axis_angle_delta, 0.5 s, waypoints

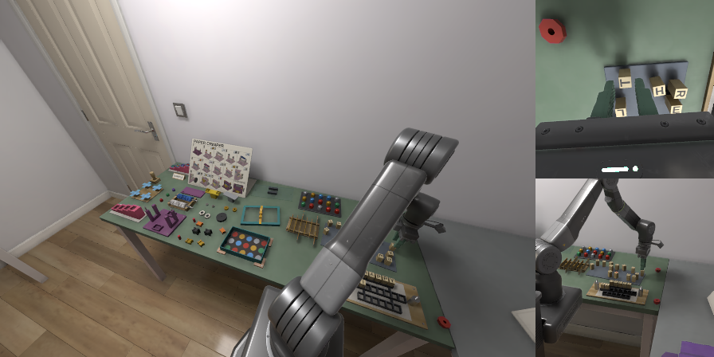R 529 -345 64, 0 0 -100, -100 6 0, 27. Base. Camera -86 28 751, 75 27 -60, 34 -94 0

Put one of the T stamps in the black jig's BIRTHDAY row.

position: -0.1 0.0 -2.5
base: 0.0 0.0 0.0
